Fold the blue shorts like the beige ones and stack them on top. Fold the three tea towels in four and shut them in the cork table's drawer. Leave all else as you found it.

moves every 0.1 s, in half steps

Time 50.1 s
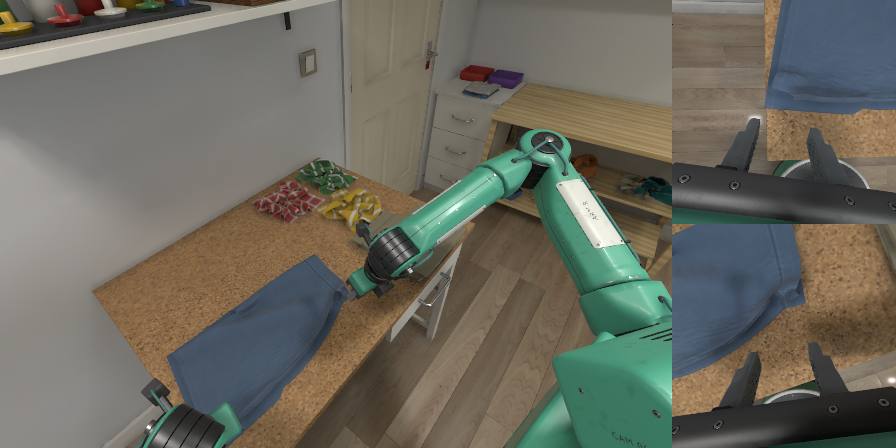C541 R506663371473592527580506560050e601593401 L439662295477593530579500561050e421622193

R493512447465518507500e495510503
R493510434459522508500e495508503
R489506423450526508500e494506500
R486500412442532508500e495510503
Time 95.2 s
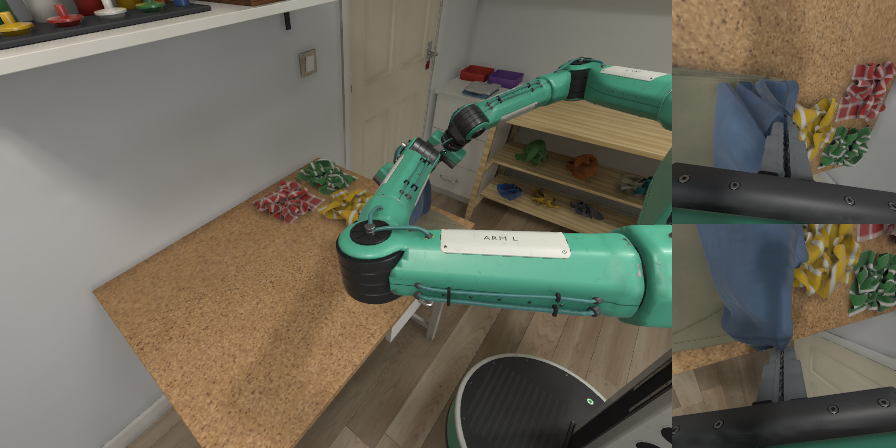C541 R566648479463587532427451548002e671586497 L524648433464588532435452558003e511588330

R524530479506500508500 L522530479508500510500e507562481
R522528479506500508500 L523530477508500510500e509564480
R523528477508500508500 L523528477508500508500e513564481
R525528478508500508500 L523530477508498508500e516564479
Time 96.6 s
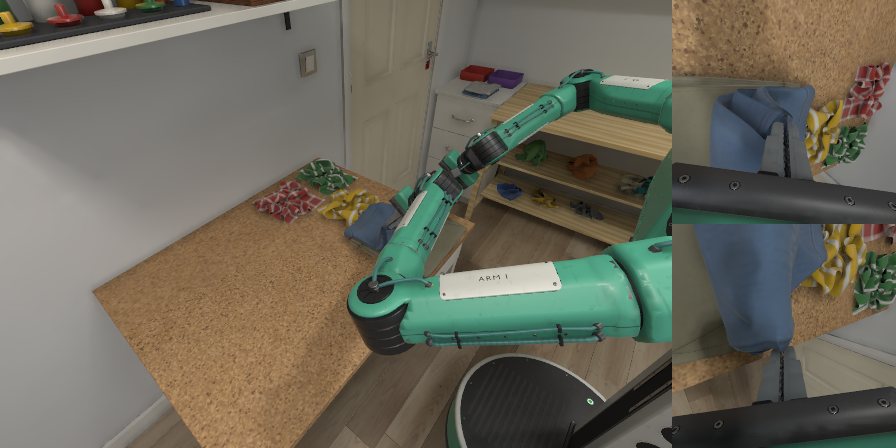C541 R573658472455581539432441544002e677594497 L532658426456581539439441554003e515609322

L501500498
R500498500
L501498498
hold
hold
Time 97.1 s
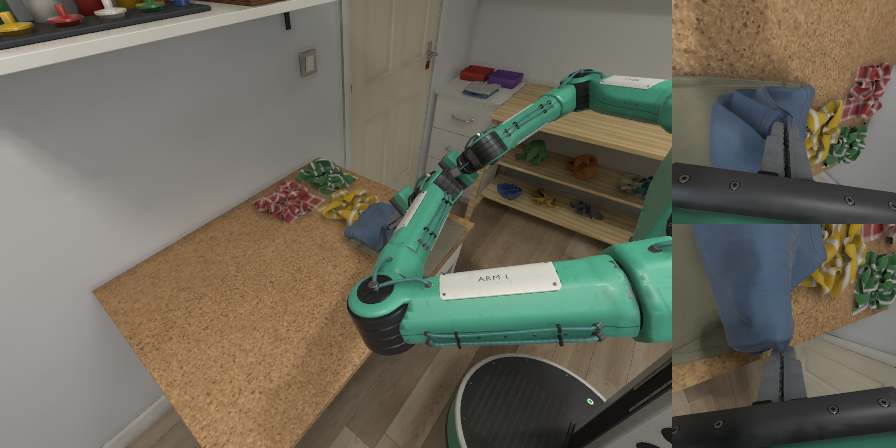C541 R573658473455581539432442544002e677594497 L532658426456581539439441554003e515610322

R511510490501500502500 L509510490503500503500e509526490
R520522480505500503500 L519524482505500505500e519550482
R525528478507500506500 L523530477504500507500e525560478
R525528478505500505500 L523528477504500507500e526558478
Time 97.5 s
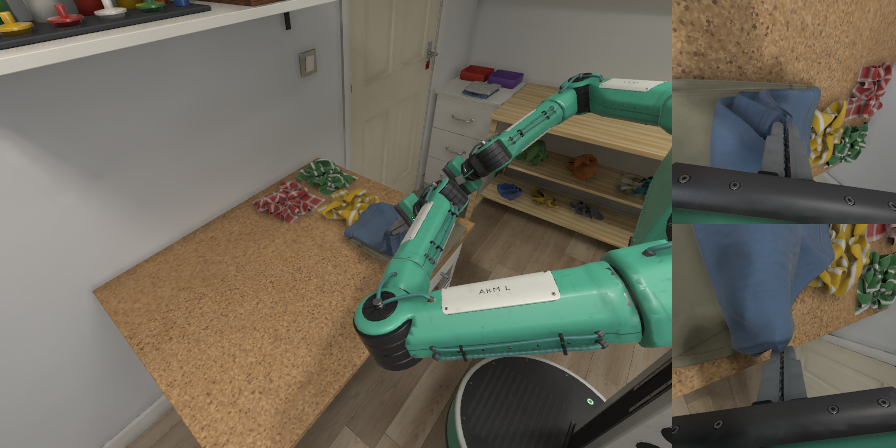C541 R576662470453579541433439542002e679597496 L535662424454579541441438552003e519618319

R524528479505500505500 L523528477505500505500e527558474
R524526479505500505500 L522528479507500506500e529556475
R524526479505500505500e505518495 L522526479506500508500e532554473
R524524479507502506500 L523526477504500507500e534552474
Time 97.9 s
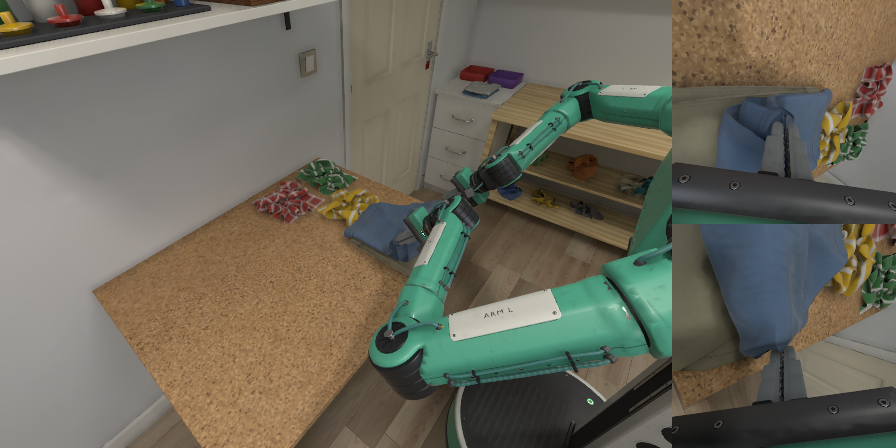C541 R580668466451576543435435540002e681602495 L539668420451576543443435550003e525630313

R525524478507500506500 L523524477505498505500e536550472
R523524477505500505500 L523526477505498505500e539550471
R524524479503500505500 L522524479505500505500e539546471
R524522479503500503500 L524524479505500505500e541544471
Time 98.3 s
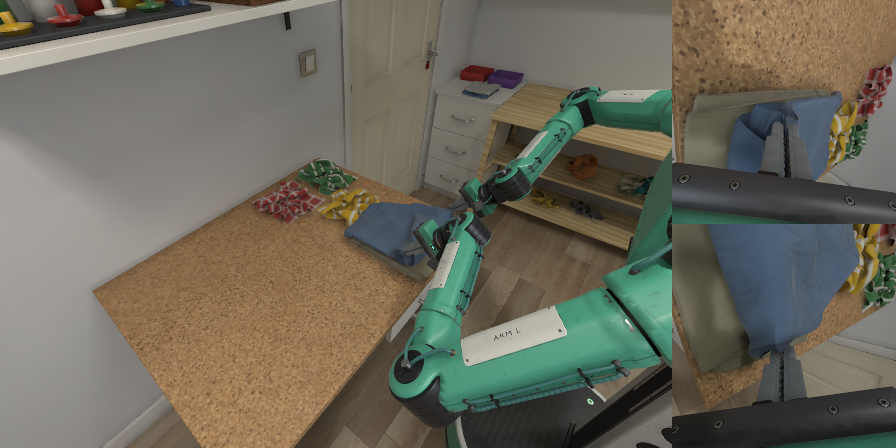C541 R586674461447572546439431538002e683606494 L545674415448572546446430548003e533640307

R524522479503500503500 L525524478503500505500e541542471
R523522477503500503500 L523522477503500505500e543542470
R525522478503500503500 L523522477503500503500e546540469
R524520479503500503500 L523522477503500503500e547538469
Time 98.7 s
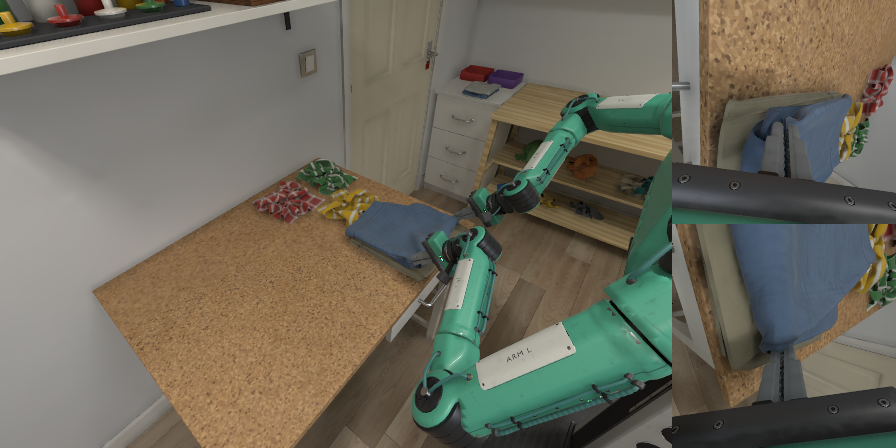C541 R590678457446570547440429536002e685611492 L549678411446570548448428546003e542649300

R524520479503500503500 L523522477503500505500e547534469
R522518479503502505500 L522518479503500505500e547530471
R514510485 L514510487e529518483
R506502493502500501500 L506504493
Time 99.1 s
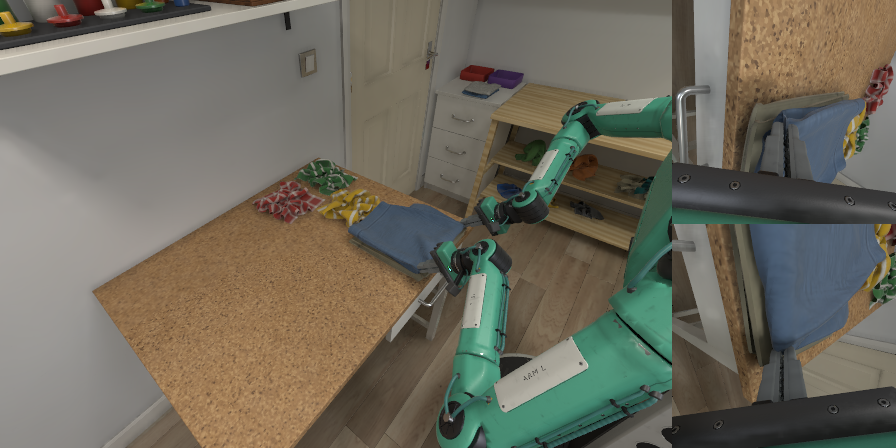C541 R595683453444567549443426535002e686615490 L554682407444567549450425544003e551655294

hold
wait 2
L501502496
hold
R505500497 L503504495
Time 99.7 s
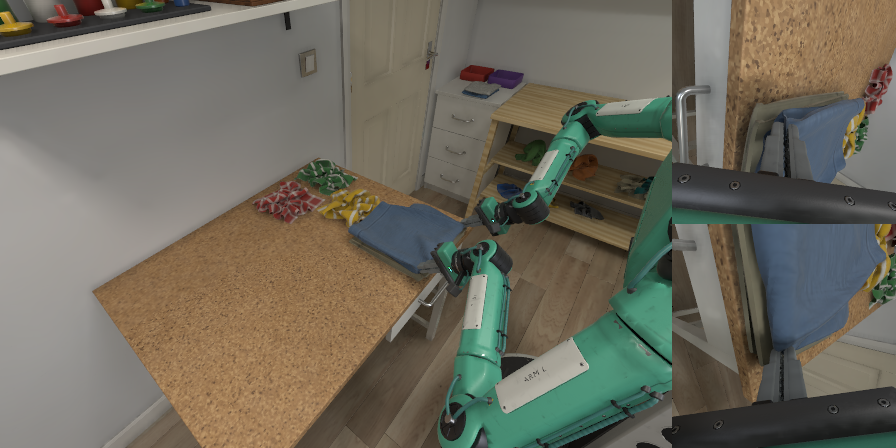C541 R595683453444567549442426535002e686615490 L554682407444566550450425544003e551655294

R508502494500500500518 L509506490500498500517e514510493
R508502492 Le523514492
R505498495500500500523 L504502493498500499515e522512493
R508492492 L511502489497502497500e527514491
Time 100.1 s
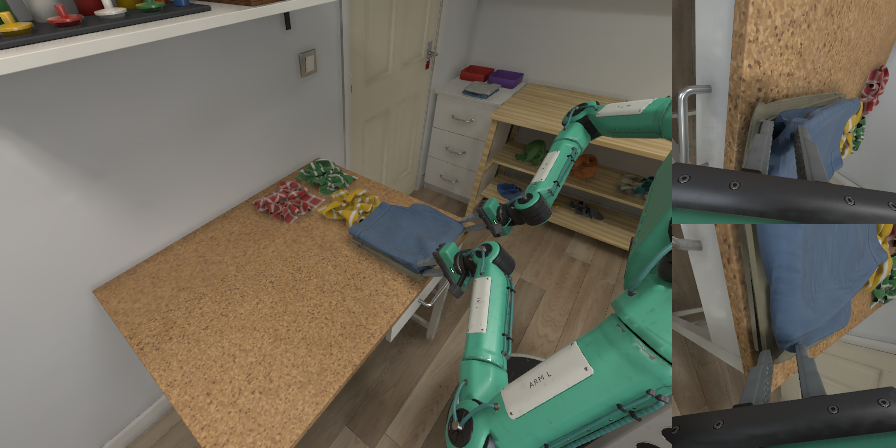C541 R596683452444567549442426535025e686615490 L554682406443566550451424543023e555658292

R517486484499500498505 L522498481495500495507e537520487
R525478476497500495500 L527484476495500495500e543522486
R528470472497500497504 L530472473495500497503e545520487
R525464478492500492500 L525466478490500491500e530516504
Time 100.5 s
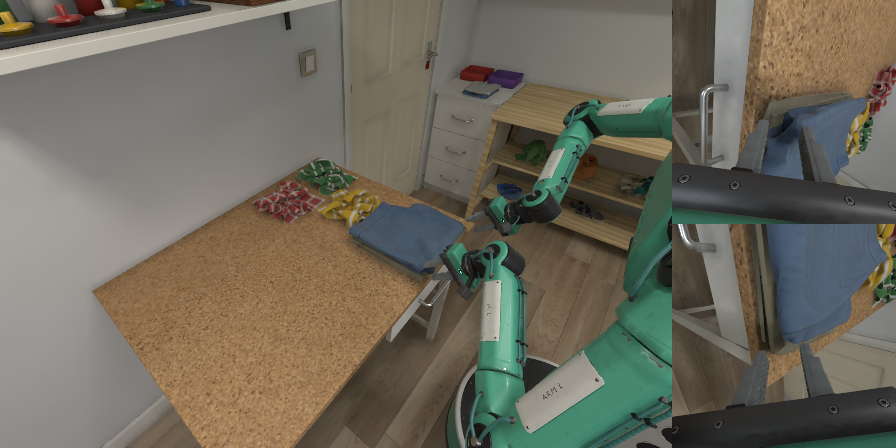C541 R600680449446569548441428536034e688615491 L559680402446569548449427546033e564662289

R516460486484500481503 L516460486484500481504e506508531
R508450492479500476500 L511450490479500476500e491504551
R508440492478500475503 L511438490478500475503e487502565
R509436490481500478500 L511434490481500478500e488500569
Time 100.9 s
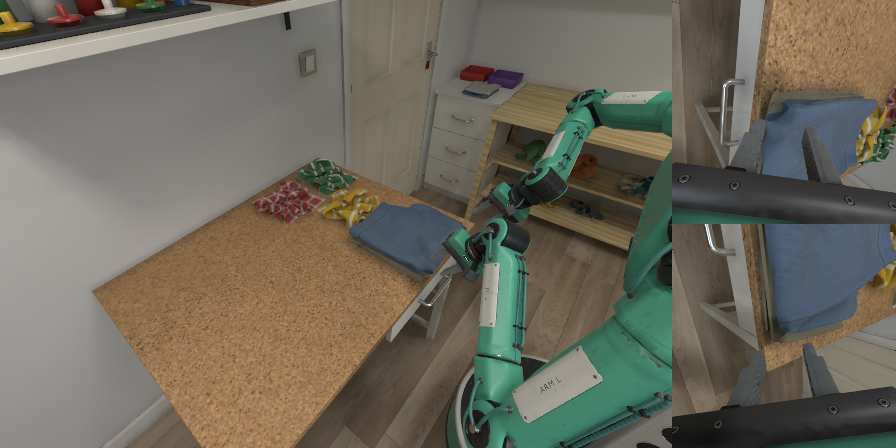C541 R604669446457583537431444545040e688606494 L562669399457582537438443555040e564663298

R509440490484500481500 L510438492484500481500e489498565
R506444493486500484500 L507442496486500484500e460478564
R503456495490500489500 L503456497489500489500e432460546
R501478496495500495500 L499478498e447468521
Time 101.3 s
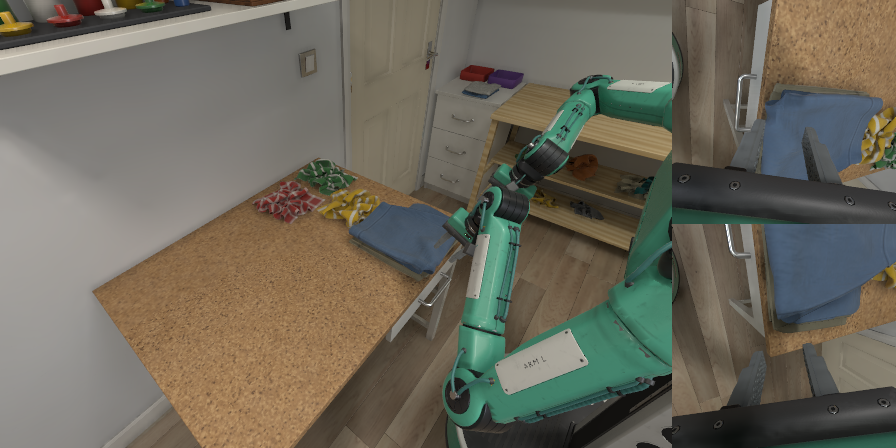C541 R605658445467590529425456550040e686597497 L564658398467590529433456560040e556659310

hold
hold
hold
B502502500
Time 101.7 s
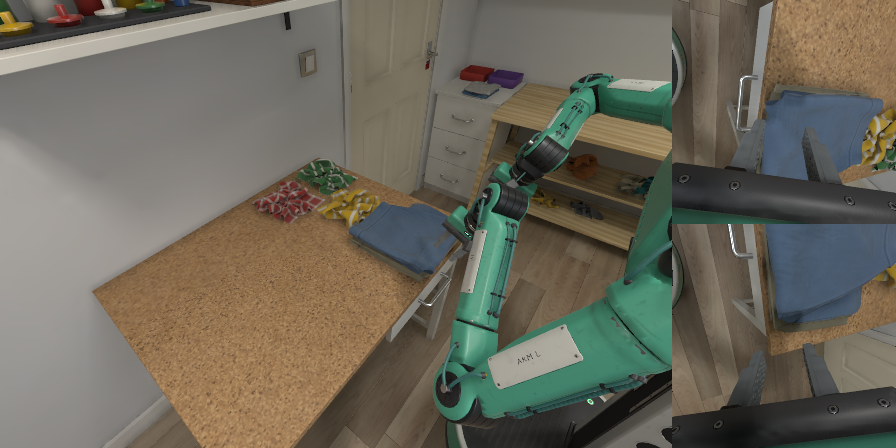C541 R605657444468591527424458550040e686597497 L563657398468590528432457560040e553657311

B506508500
L499500498 B512516500
B519524500
B526532500
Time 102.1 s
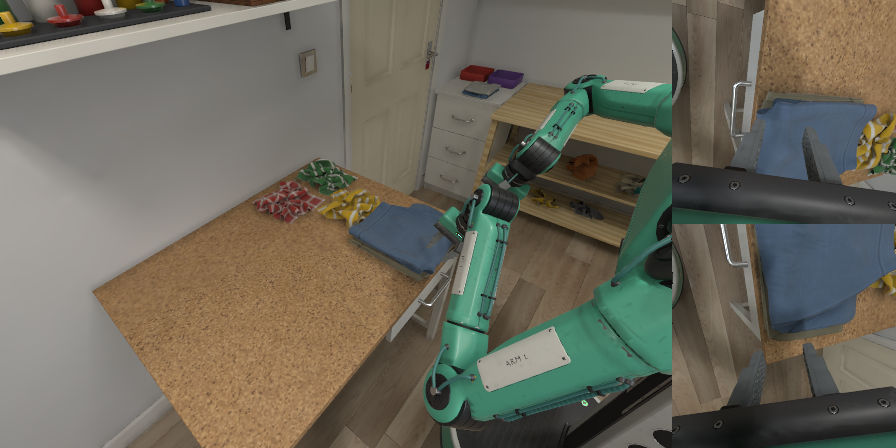C541 R600657444468591527425458550040e678597495 L558657397467590528433457560040e546657309

B531539499
B535545499
B538548500
B541551500
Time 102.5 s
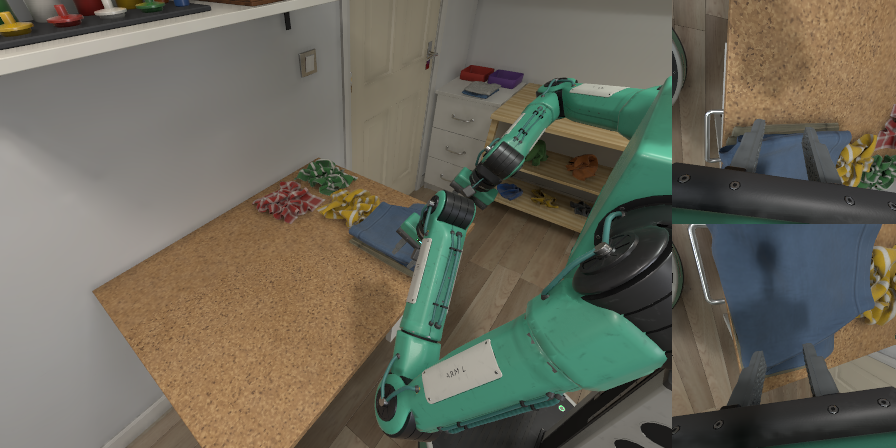C541 R577657440468591527425458550040e655597491 L536657393468591528433457560040e522657305

B542553500
B542553500
B541551500
B539549499
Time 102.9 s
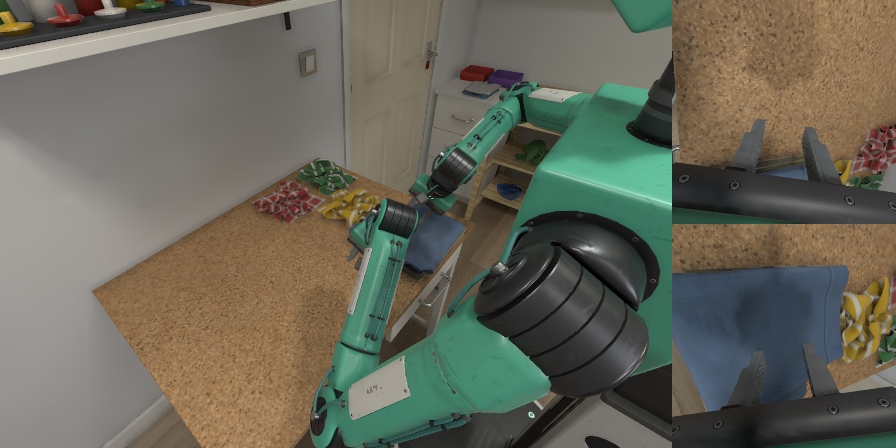C541 R545657434468591527424458550040e627597486 L504657388468591528432458560040e494658300

B536545499
B531539500
B526533500
B520526500
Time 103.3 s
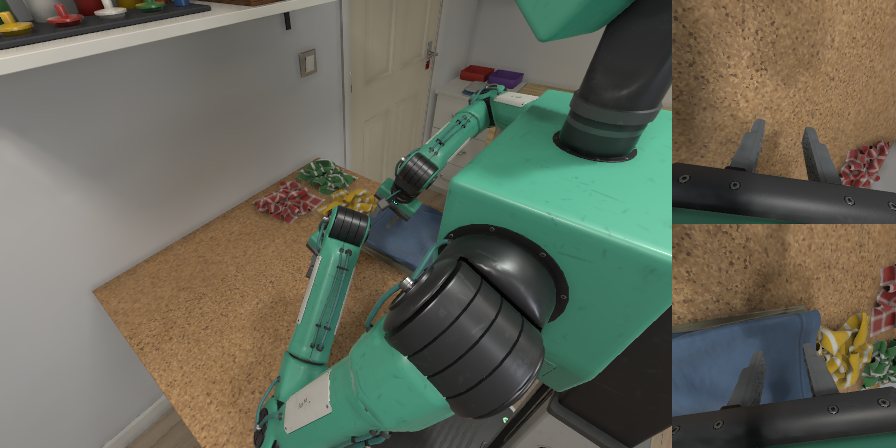C541 R523657430468591528425458551040e605597482 L482657384468591528432458560040e472658297

B514517500
B507508500
hold
hold
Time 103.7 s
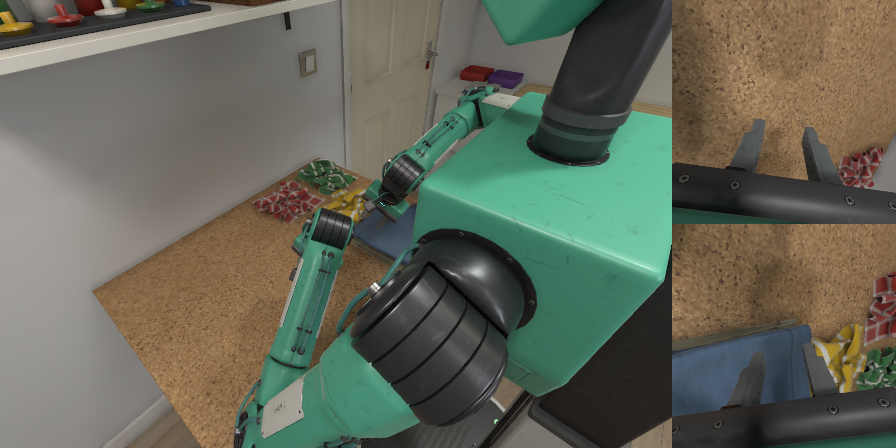C541 R518657429468591528425458551040e599597481 L476657383468591528433458560040e466658296

hold
hold
hold
hold
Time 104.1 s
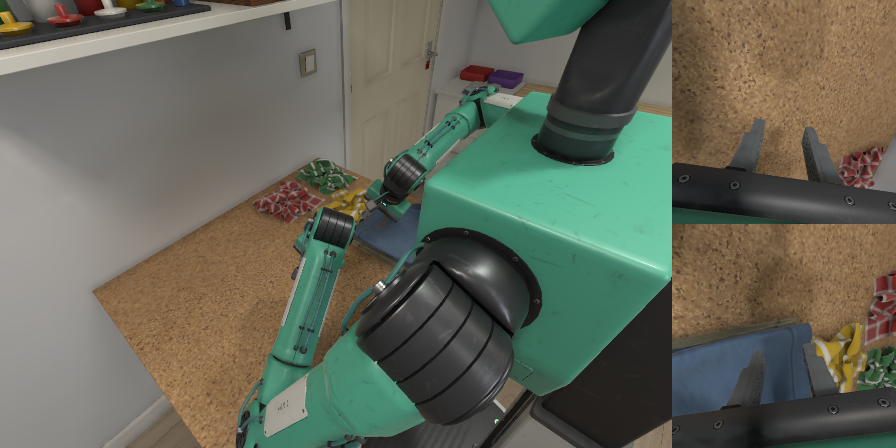C541 R518657429468591528425458551040e600597481 L476657383468591528433457560040e466658296

hold
R502496501 L500496500500502500500
R501490513496504501500 L492490508495512503500
R500484525490510499500 L481484518490524506500
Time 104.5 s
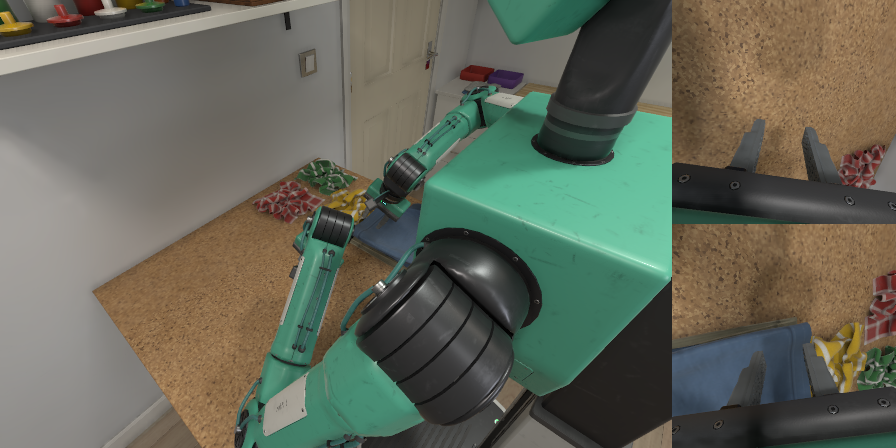C541 R518656430468591527425458552040e601596481 L476656384468591528435458563040e465657297

R500482533488512499500 L477480525490530508500
R498482532488510499500 L477480525490530508497
R496484532488510499500 L479482525490530506500e458464524
R494484531490510499497 L480482528490530506500e448454524
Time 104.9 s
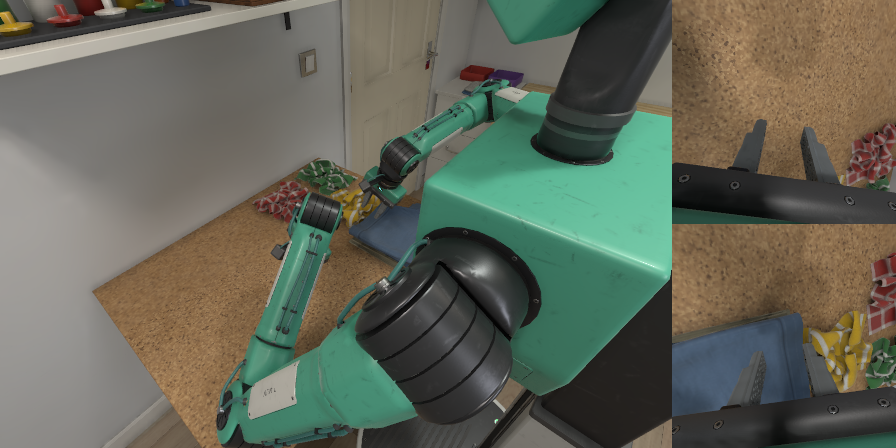C541 R517653438471593521430465561040e608592482 L471653390469591527453461579037e457650302

R493486533490512499500 L479482532490530508500e443444526
R493486535488512499500 L479484532488532507500e443438526
R491488535488510499500 L481486534488532505500e446436525
R489488534490510499500 L481486534490530506500e452438525
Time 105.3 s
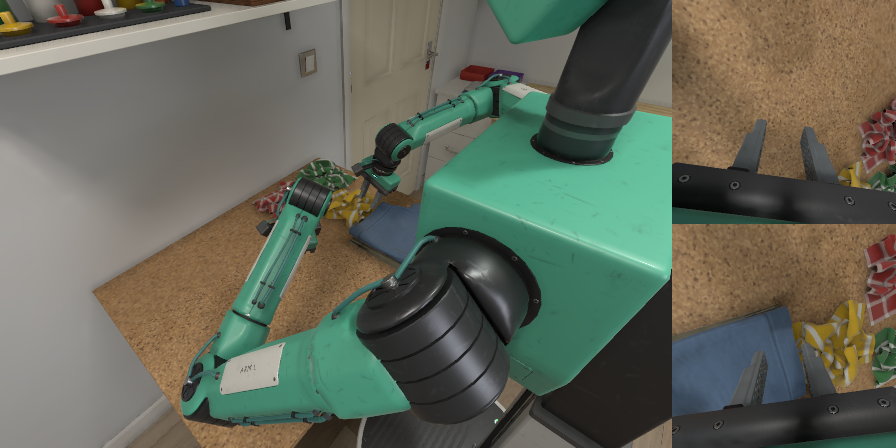C541 R515650446473595515435471570037e612590482 L466650397471592526475467591037e445638308

R487488534490510499500 L483488535490530506500e466450526
R486490536488512499500 L482490537490530506500
R485490535488512499500 L482490539490530506500
R485492535489510501497 L483490539490530508497
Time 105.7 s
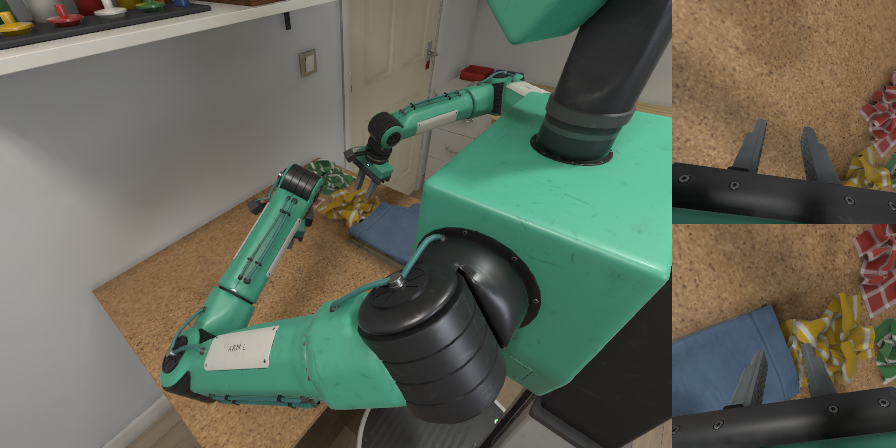C541 R512648454475597508441478577037e613588482 L462648405472593525498473596037e440629314

R483492535489510501497 L483490539490530508500
R482494537488510499500 L483492539490530508500
R480494536488512499500 L483494541488530505500
R479494534490512499500 L484494543490530506500
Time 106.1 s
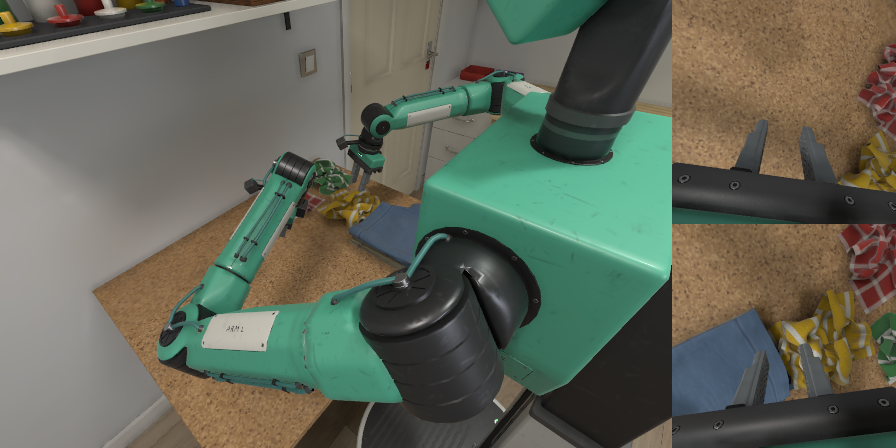C541 R508647462476597501447486584034e613588483 L458647415472593523521482596034e438623321

R477494533490510499500 L484494543490530508500
R477494533490510499500 L484496543490530508500
R476496535490510499500 L484494545490530506500e499466537
R474496535488512499500 L484496543490530506497
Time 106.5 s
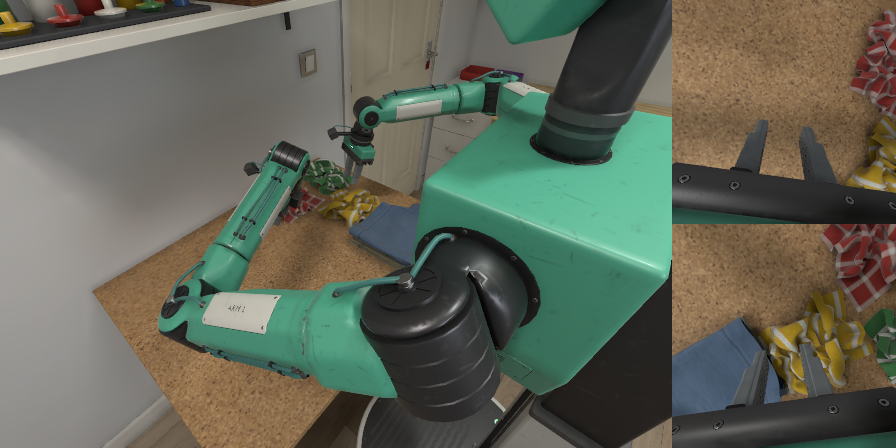C541 R503647470476597495454493588034e609589483 L454646425472594522543492590034e438616329

R472496534488512499500 L484496545490530508500
R472498534490510499500e473500501 L484498545490530506500
R472498536495510503500e473498501 L485496550495532503500
R470498536499512504500 L488500553499532502500
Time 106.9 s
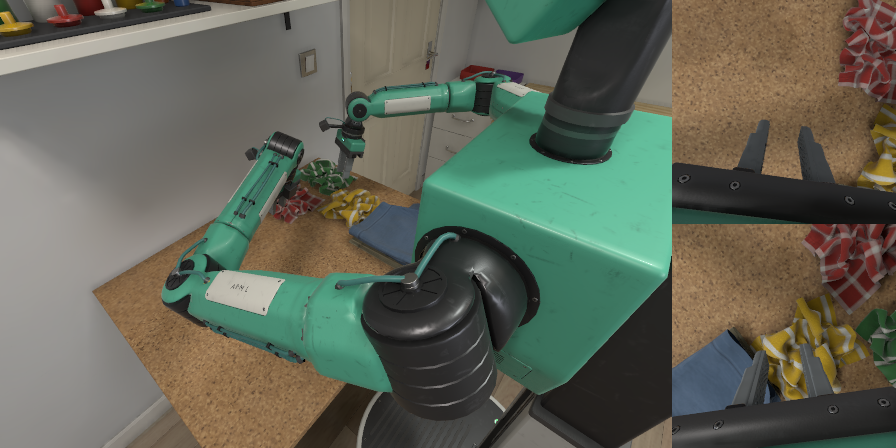C541 R497647478476596490461500592034e604588483 L451646436474594521562500578031e439610337

R468500537499512504500 L492502556500532500500
R465504540499512504500 L494504561500532500500
R462506542499512504500 L495504565502532501500
R462506542501512504500 L497506567502532501500
